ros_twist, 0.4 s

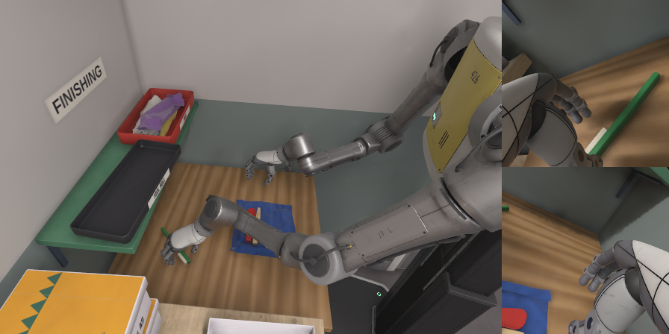R 571 -124 117, 14 7 -99, 99 -10 13, 49, tips 13 18 134, 25 84 135, 6 84 135, -12 85 132. L 713 223 45, 11 1 -99, -77 -63 -9, 54, tips 13 -16 135, 25 -86 136, 7 -86 135, -12 -87 131. Base. Camera 363 647 885, 22 -71 -66, -94 -33 4

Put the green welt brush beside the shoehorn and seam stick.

right_twist: {linear: {x: 0.000, y: 0.000, z: 0.000}, angular: {x: 0.00, y: 0.00, z: 0.00}}
right_gripper: {position: 0.050}
right_thumb: {thumb_x: 0.000, thumb_y: 0.000, thumb_z: 0.000}
right_index: {index_x: 0.000, index_y: 0.000, index_z: 0.000}
right_middle: {middle_x: 0.000, middle_y: 0.000, middle_z: 0.000}
right_ring: {ring_x: 0.000, ring_y: 0.000, ring_z: 0.000}
left_twist: {linear: {x: 0.006, y: -0.004, z: -0.011}, angular: {x: -0.02, y: 0.01, z: 0.09}}
left_gripper: {position: 0.049}
left_thumb: {thumb_x: 0.001, thumb_y: -0.011, thumb_z: 0.000}
left_index: {index_x: 0.000, index_y: 0.010, index_z: 0.000}
left_middle: {middle_x: 0.000, middle_y: 0.010, middle_z: 0.000}
left_ring: {ring_x: 0.000, ring_y: 0.008, ring_z: 0.000}
cmd_vel: {linear: {x: 0.000, y: 0.000}, angular: {z: 0.000}}
